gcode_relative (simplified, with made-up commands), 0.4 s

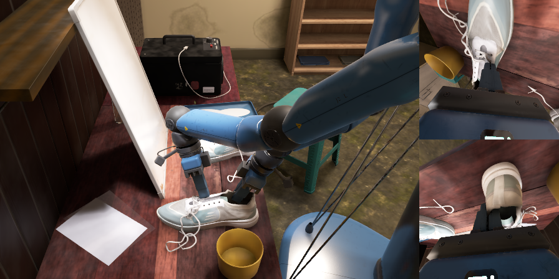R 394 15 57, 42 6 -91, -12 99 1, 8. L 487 48 77, -37 25 -90, 18 -93 -33, 1. Base. Camera 293 772 825, 19 -78 -60, -97 -25 1

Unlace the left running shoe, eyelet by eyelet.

T1 G91 G1 X0.0 Y0.0 Z0.0 A0.0 B0.0 C0.0 S0.0
T2 G91 G1 X9.7 Y37.7 Z15.3 A0.0 B0.0 C0.0 S0.0
